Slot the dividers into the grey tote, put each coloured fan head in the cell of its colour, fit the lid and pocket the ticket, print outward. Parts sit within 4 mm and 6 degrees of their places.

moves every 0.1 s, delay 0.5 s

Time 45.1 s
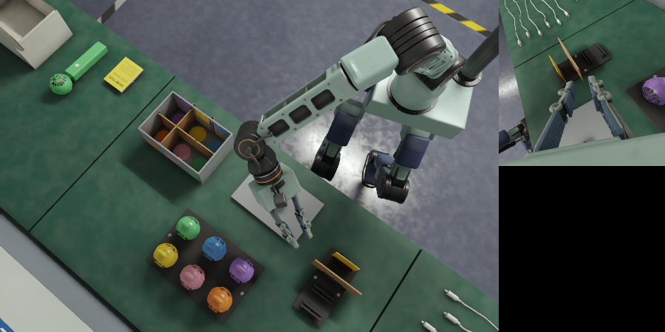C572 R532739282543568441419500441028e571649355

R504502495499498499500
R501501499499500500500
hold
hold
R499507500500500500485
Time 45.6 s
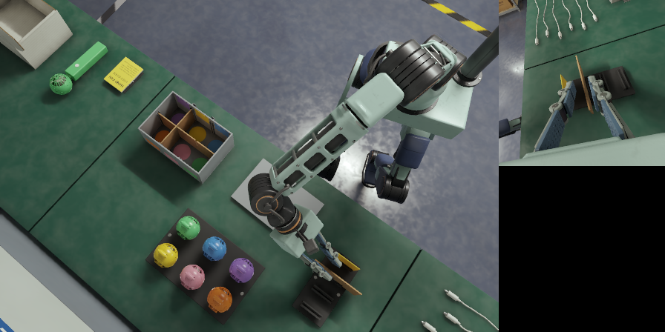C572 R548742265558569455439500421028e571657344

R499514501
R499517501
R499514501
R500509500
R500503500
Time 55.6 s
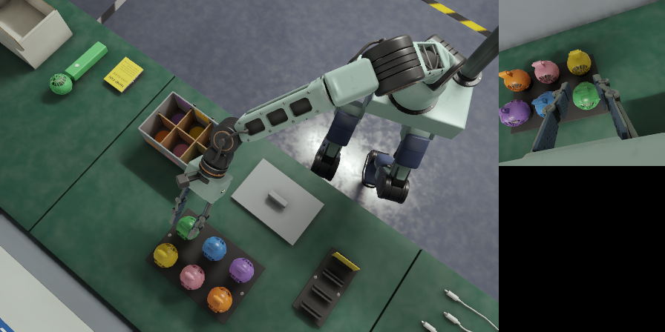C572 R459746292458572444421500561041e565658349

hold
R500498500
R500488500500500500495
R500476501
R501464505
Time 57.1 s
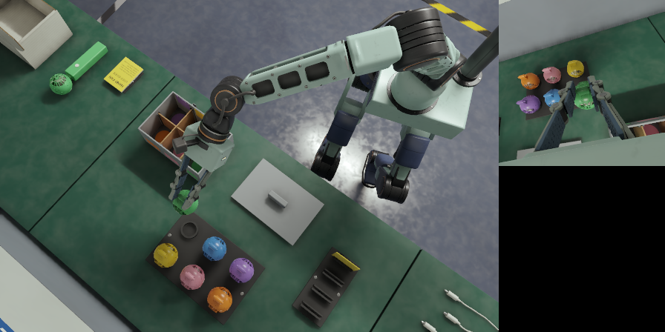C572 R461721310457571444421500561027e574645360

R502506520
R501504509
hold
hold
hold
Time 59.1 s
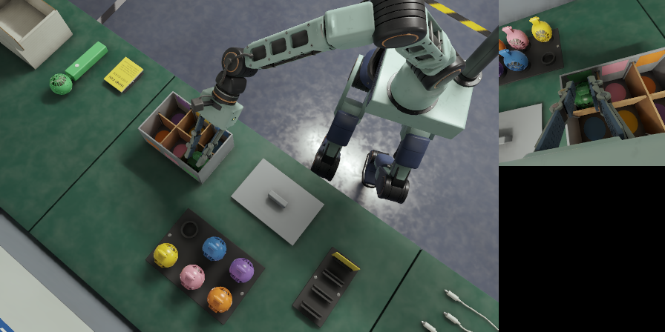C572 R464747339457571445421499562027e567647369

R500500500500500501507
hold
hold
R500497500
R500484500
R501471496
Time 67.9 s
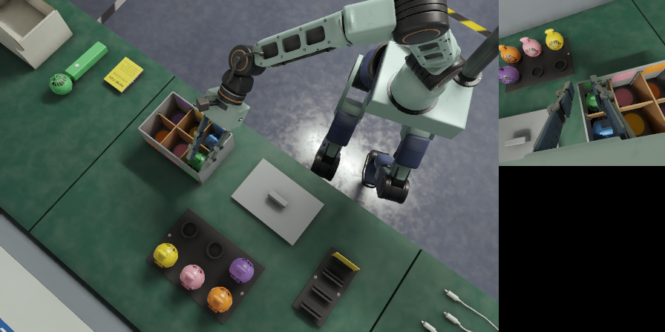C572 R466737328456569443421500561043e572644365

R482502451
R482503451498500502500
R482505453
R483508455498500501500
R487510467
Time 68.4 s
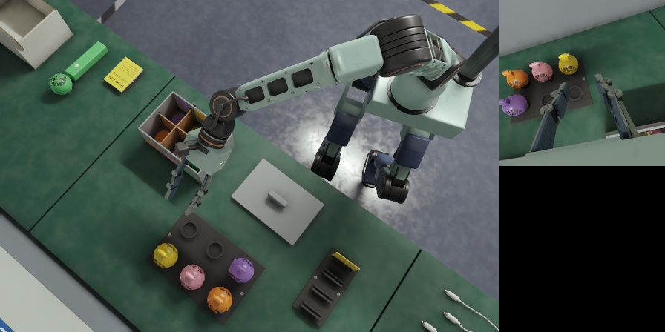C572 R455737301454567442421500562052e566654353

R492510482499500502500
R496505493
hold
hold
hold
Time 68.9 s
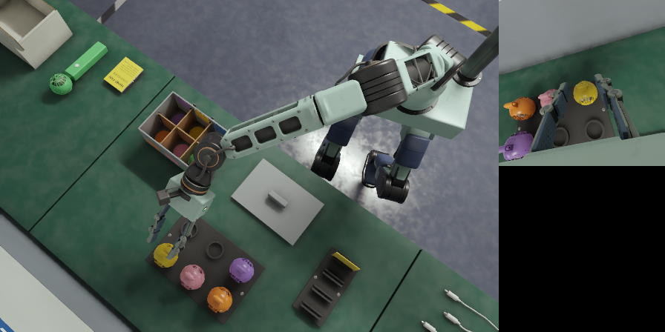C572 R447740278454565440421501561052e561667344

hold
hold
R500505500500500500487
R500511500
R499513500
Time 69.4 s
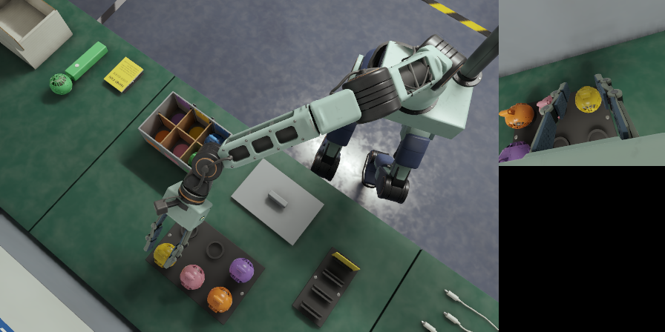C572 R446742275453564439421500561052e559671342

R499510500
R500506500
R500503501500500499500
hold
R500500500500500500484
hold
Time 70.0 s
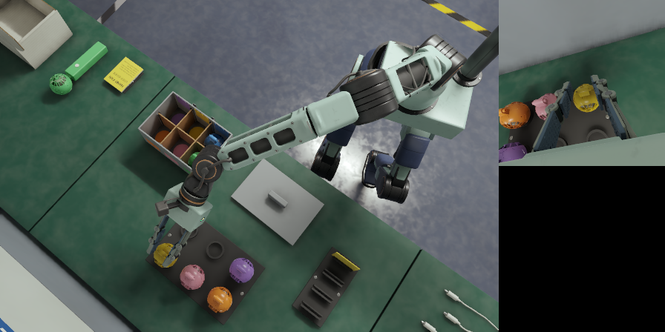C572 R446745275453564439421500561039e558672342

hold
hold
hold
R500500500500500500495
R500498500
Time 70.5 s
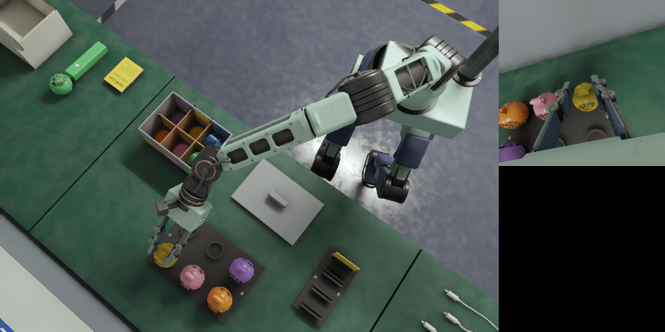C572 R446747275453564439421500561034e557673342

R500488500
R500476502
R502465510
R503459520
R506463534
R507472544
R508480549
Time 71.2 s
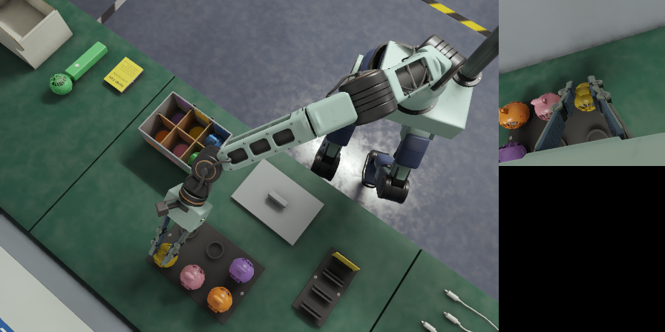C572 R446745275453564439421500561027e558672342

R509485552
R509490552500500499500
R508493554
R509495553
R509496553
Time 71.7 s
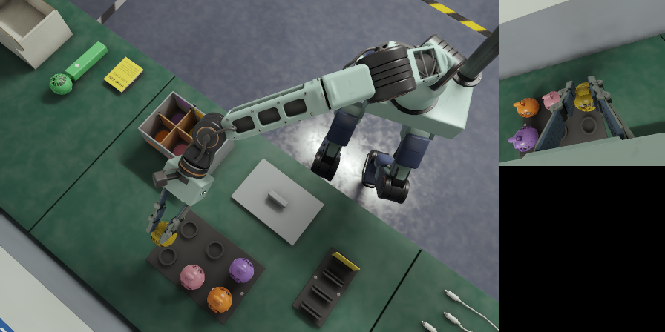C572 R448726288453564439421500561027e564660349

R509497554
R509498555
R509499555
R509500554
R508501552500500500500
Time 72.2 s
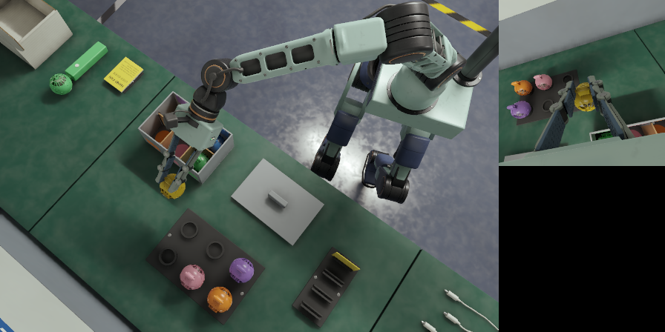C572 R453721317453564439421500562027e569648362

R508503548
R506504538
R504505524
R502505511
hold
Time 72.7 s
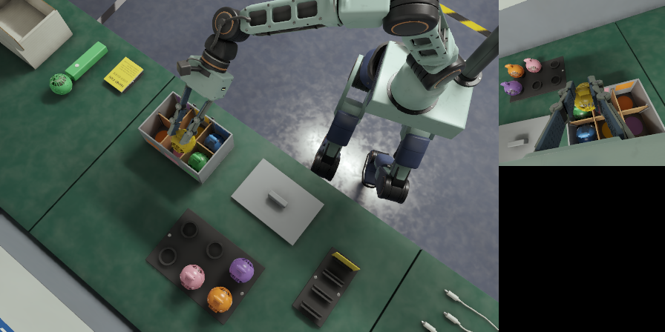C572 R459720349453564439421500561027e571643375

hold
hold
R500509500
R501519499
R500526499500500501500
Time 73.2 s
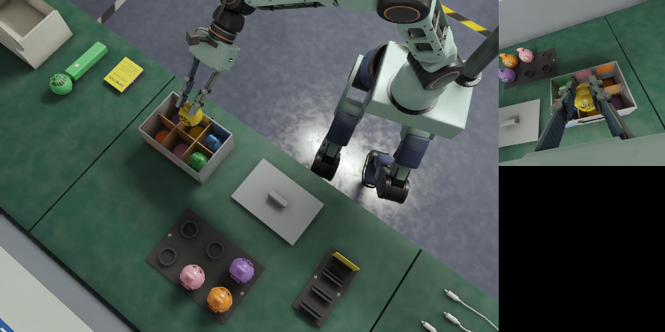C572 R461722364453564439421500562027e570643379

R500528500
R500530501
R500531500
R500530500501501500500
R500525500
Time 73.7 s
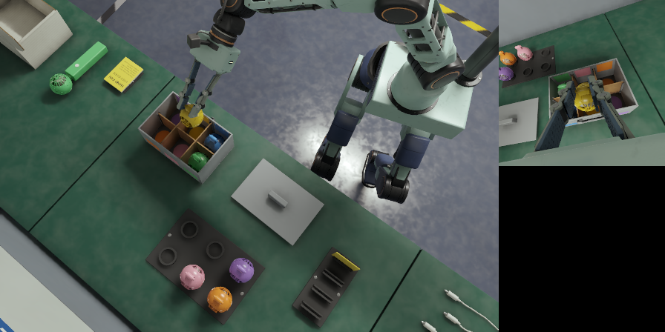C572 R461727364453564439421500561027e567644379

R501519500500500500500
R500512500
R500505501
hold
R500500500
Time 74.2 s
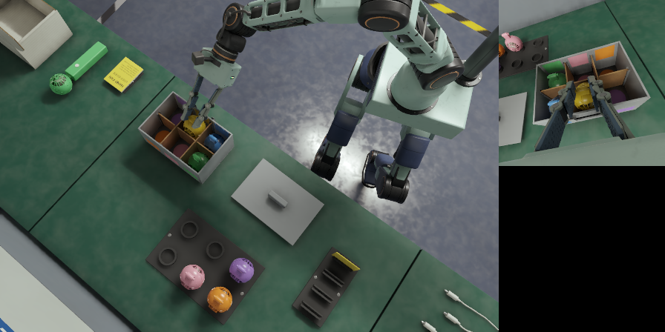C572 R461742364452564440421499562027e562648378

hold
R500500500500500500510
R500500500500500500507
hold
hold
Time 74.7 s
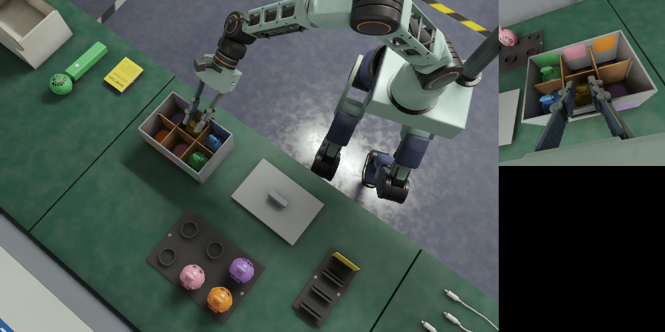C572 R461748364452564440421499562027e559651378

R500497500
R500484500
R500471497
R501474479
R501485459
R501494449
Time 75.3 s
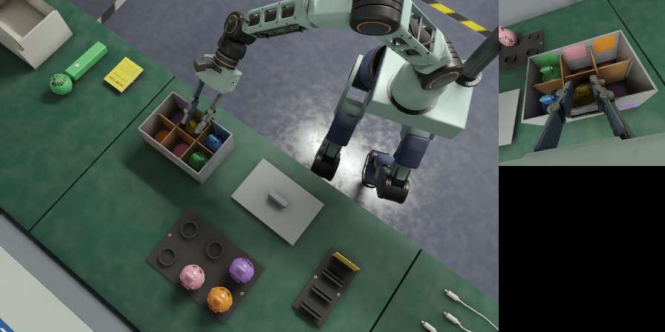C572 R461748364452564440421499562034e559651378

R501496449500500500518
R501498449
R502499449
R502500448
R501499448500500500500
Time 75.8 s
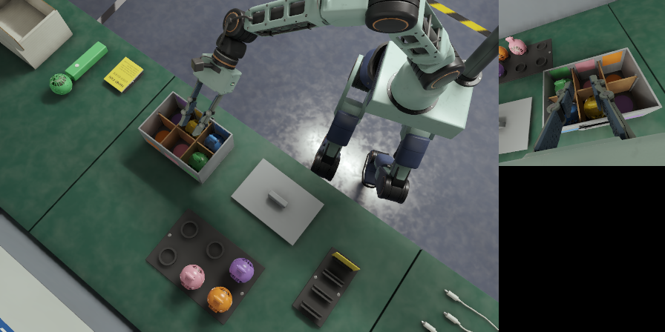C572 R461738355452564440421499562034e565646375

R501500449
R502500448
R502501450
R501500450
R501501449
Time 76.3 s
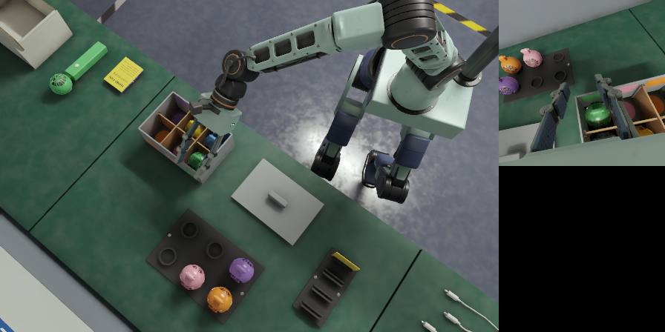C572 R462737324452564440421499562052e570646364

R501502449500500500500
R502503448
R502503449
R501505452
R501506456
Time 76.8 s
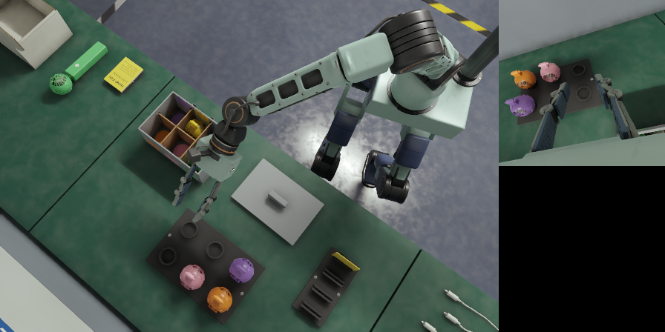C572 R463737296453564440421500562052e571651353

R501508467
R500508479
R499505491
hold
R501499500
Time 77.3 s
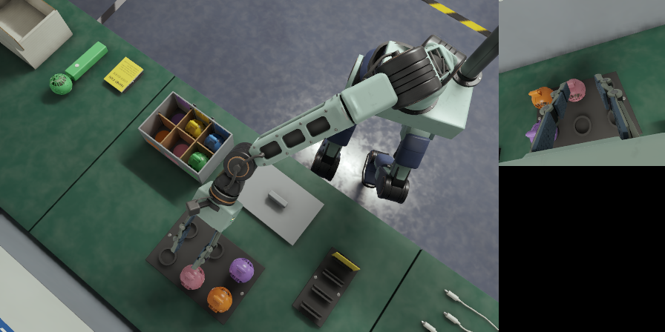C572 R463739269453565440421500561052e571661339

hold
R500501501500500500487
R500505501
R500510501500499500500
R500512501
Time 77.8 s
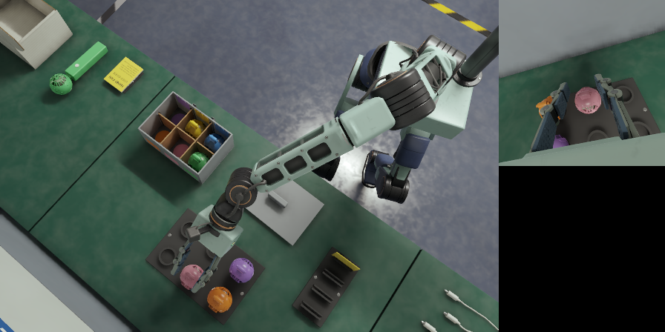C572 R463742261453564440421500562052e571664336

R500510501
R501506500
hold
hold
R500500501500500500484
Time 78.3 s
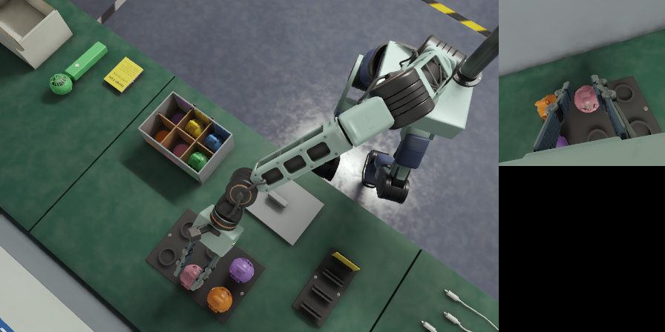C572 R464744261453564440421500561039e569665337

hold
R500500500
hold
hold
R500500500500500500495
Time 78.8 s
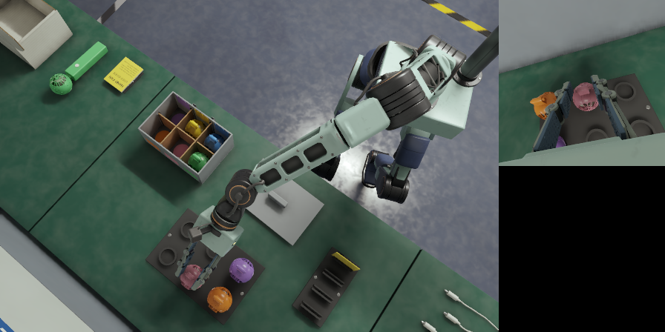C572 R464746261453564439421500561039e569665337

R500498500
R500488500
R499476501
R498464510
R497459520
R495463533
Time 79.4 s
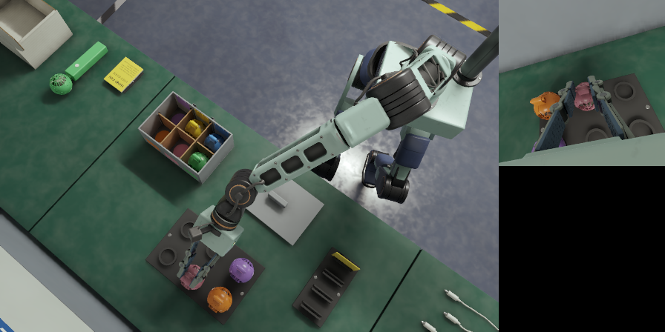C572 R464746261453564439421500561027e569665337

R493472544
R492481550
R491485553
R492490552
R492492552
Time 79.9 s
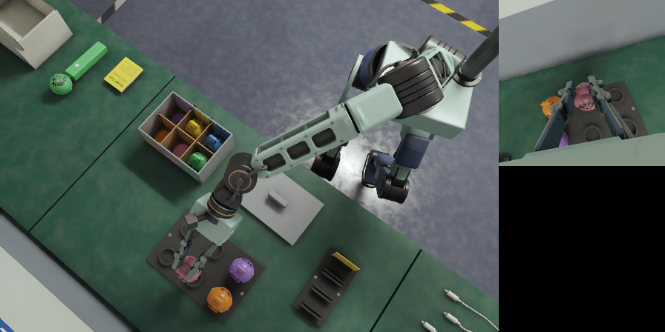C572 R463729270453564440421500561027e573657341

R492494553
R491496553
R491498553
R491498554
R492499553
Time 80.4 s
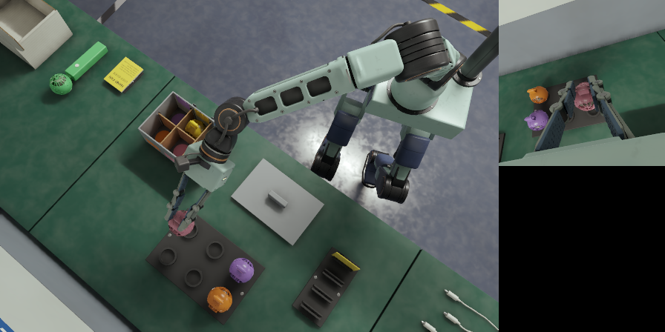C572 R459722295453564439421500561027e573650352

R491499553
R491501552
R492503548
R495505536
R497505524
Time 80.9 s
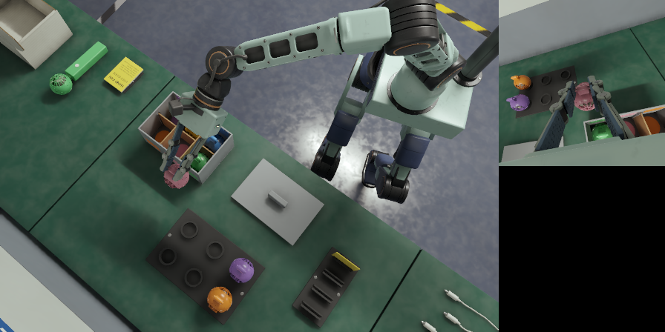C572 R454720324453564439421500561027e570646364

R498504511
hold
R500500500
hold
R500501500
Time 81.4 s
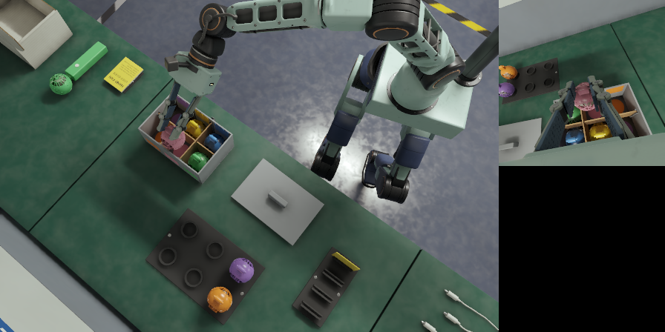C572 R451721348453564439421500561027e565648372

R501510500499501500500
R501519500
R501525500
R501528501
R500530501
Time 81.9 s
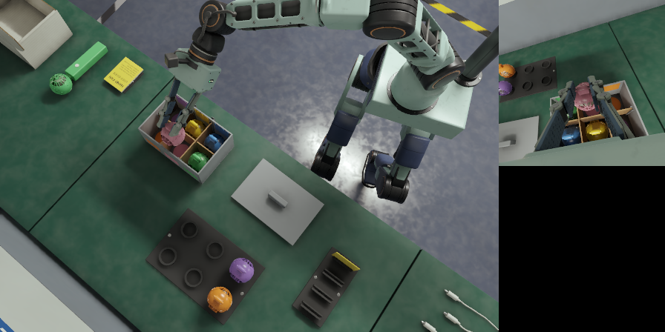C572 R450722350453565440421499561027e564648373

R500531500
R500529499
R500524501
R500518501
R501513500
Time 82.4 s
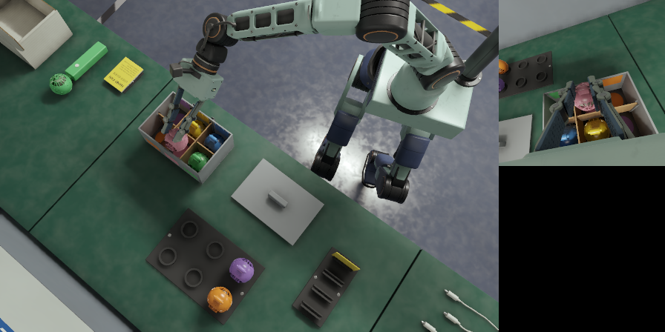C572 R451735350453564439421500562027e560651373

hold
R500501500
hold
hold
R500500500500500500510
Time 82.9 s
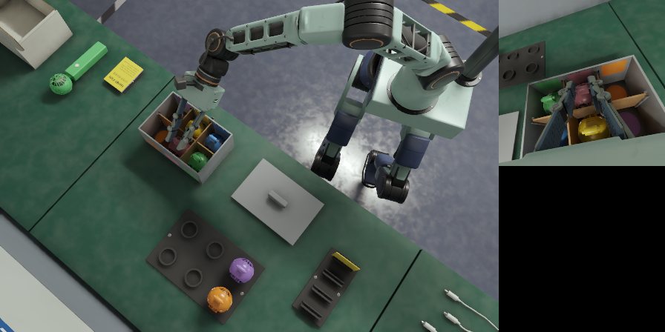C572 R451747350453564439421500562027e556655373

R500500500500500500507
hold
hold
R500497500
R500484500
R502471497
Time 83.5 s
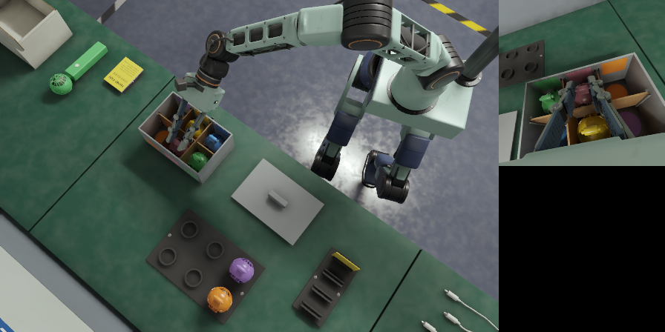C572 R451748350453564440421500562030e555656373

R510473481501500500500
R519485463
R524493453501500499500
R525497452501500499518
R525499452502500498500
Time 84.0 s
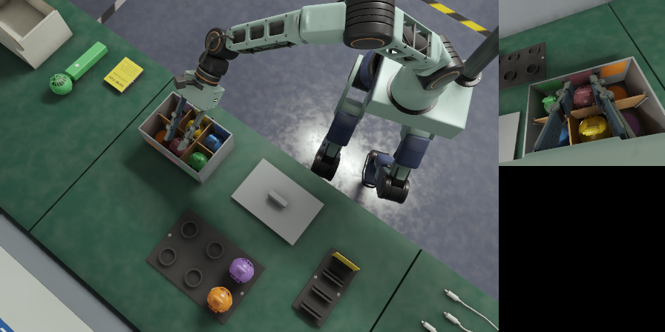C572 R451743350452564440421500562034e556655373

R525499452
R525499453501500499500
R525500453501500499500
R525501452501499499500
R525501453501499499500
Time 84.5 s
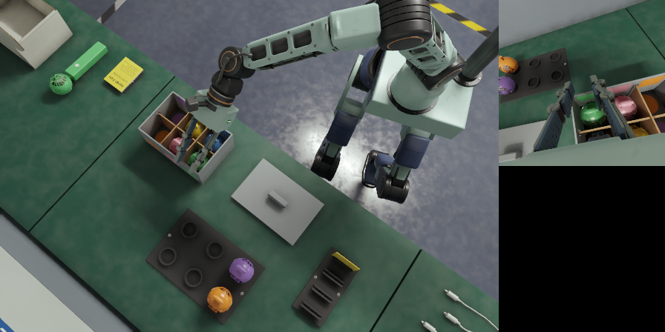C572 R462737329453566441421500562038e568647367

R524501453502500499500
R525501452502500499500
R525502452501500499500
R524503454501500499500
R524505454
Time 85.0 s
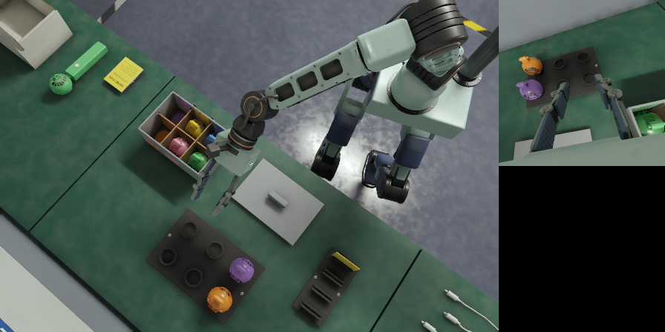C572 R476737301455568442421500561052e580643358

R522507458501500499500
R516508469
R510508480
R505505491500500499500
hold
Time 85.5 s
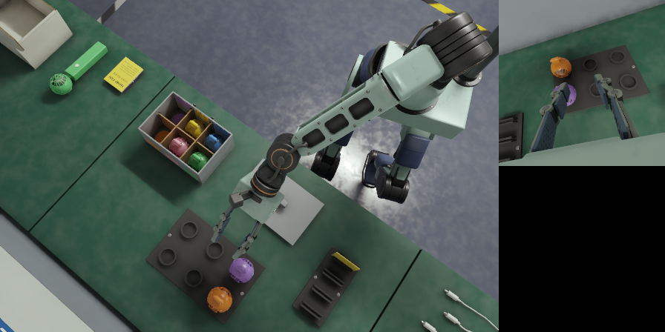C572 R490738274456570444421500562052e588645348

R500500500
hold
R500501500500499500487
R500505500
R500510501
